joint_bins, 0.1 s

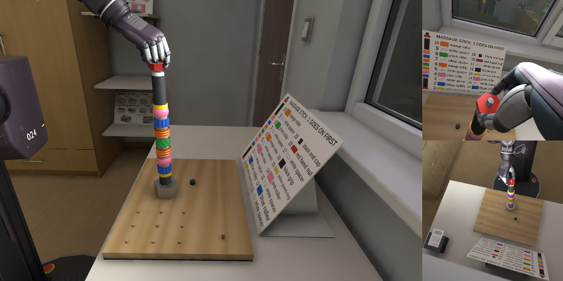R joints 156 29 -117 119 100 -70 123, 434 -36 392, 22 36 -91, 84 -54 -1, 16, tips 12 18 104, 12 58 105, 6 36 57, -8 33 50, -18 33 46. Torso joints 536. Base. Camera 450 -653 472, 17 90 -41, 98 -17 2

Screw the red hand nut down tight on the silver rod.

135 113 119 121 141 124 143 4 128 128 128 128 128 128 128 128 127 127 128 127 128 129 127 128 128 128 128
